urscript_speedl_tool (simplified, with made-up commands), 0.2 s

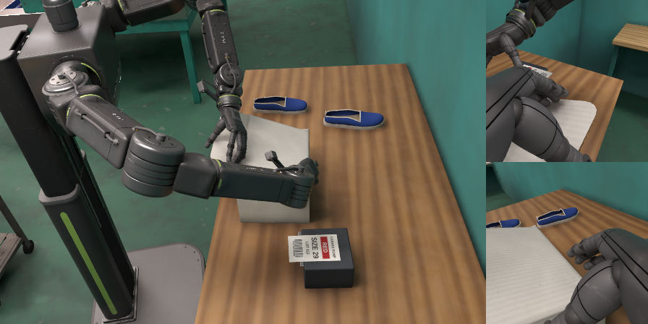R 42 725 819, -42 67 61, 83 0 56, 81, tips 13 -10 103, 18 89 104, 3 90 105, -11 89 103, -24 87 86. L -131 693 881, -50 72 -49, -65 6 75, 81, tips 13 11 103, 18 -86 105, 3 -89 106, -10 -91 102, -23 -88 86. Base. Camera 895, -7 64 77, 99 10 0

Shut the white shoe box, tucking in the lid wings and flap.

right: speedl(in_tool([-0.132, 0.064, 0.052, 0.02, -0.02, -0.01]), a=5)
right: rq_move(0)
right: set_thumb([0.000, 0.000, 0.000])
right: set_index([0.000, 0.000, 0.000])
right: set_middle([0.000, 0.000, 0.000])
right: set_ring([0.000, 0.000, 0.000])
right: set_little([0.000, 0.000, 0.000])
left: speedl(in_tool([-0.002, 0.003, -0.001, 0.00, 0.00, 0.00]), a=5)
left: rq_move(1)
left: set_thumb([0.000, 0.000, 0.000])
left: set_index([0.000, 0.000, 0.000])
left: set_middle([0.000, 0.000, 0.000])
left: set_ring([0.000, 0.000, 0.000])
left: set_little([0.000, 0.000, 0.000])
set_base([0.000, 0.000, 0.00])
